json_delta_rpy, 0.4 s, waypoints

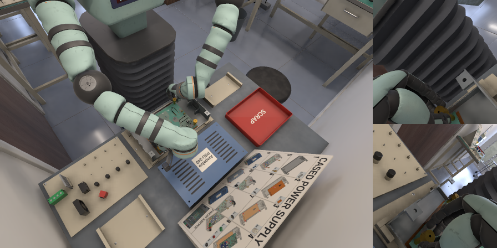R 468 -212 48, 0 0 -100, -99 -15 0, 20, tips 13 23 104, 18 56 105, 3 55 105. L 332 -23 47, -1 0 -100, 99 13 -1, 8, tips 14 -28 105, 18 -49 106, 3 -49 105. Base. Camera 699 -352 731, -31 37 -88, 65 75 8

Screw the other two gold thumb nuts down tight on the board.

{"right": {"position": {"x": 0.0, "y": -0.8, "z": 0.0}, "rotation": {"roll": 0.1, "pitch": 0.1, "yaw": -0.7}, "grip": 0.09, "thumb": {"thumb_x": 0.0, "thumb_y": 4.0, "thumb_z": 0.1}, "index": {"index_x": 0.0, "index_y": -7.6, "index_z": 0.1}, "middle": {"middle_x": 0.0, "middle_y": -7.7, "middle_z": 0.1}}, "left": {"position": {"x": -0.5, "y": 0.3, "z": 2.8}, "rotation": {"roll": 0.2, "pitch": 0.0, "yaw": 30.5}, "grip": 0.14, "thumb": {"thumb_x": 0.0, "thumb_y": 1.3, "thumb_z": 0.0}, "index": {"index_x": -0.1, "index_y": -1.1, "index_z": 0.0}, "middle": {"middle_x": 0.1, "middle_y": -1.2, "middle_z": 0.1}}}
